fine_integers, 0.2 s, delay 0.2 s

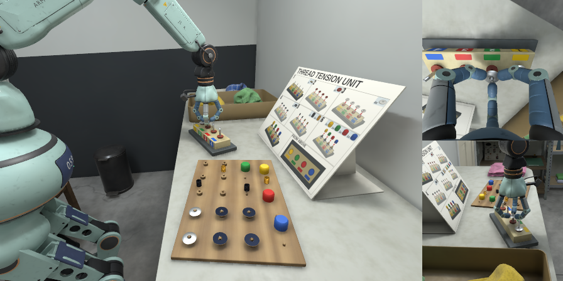R 551 34 832, -1 0 -100, 50 87 0, 21, tips 0 -20 132, 16 9 132, -15 9 132. Camera 237 -686 1118, 37 83 -43, 90 -43 -5
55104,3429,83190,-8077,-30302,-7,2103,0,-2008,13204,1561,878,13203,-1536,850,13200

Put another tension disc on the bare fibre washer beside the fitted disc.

55136,3432,81355,-8080,-30309,-11,625,0,-1857,13129,1179,681,13011,-1159,666,13005
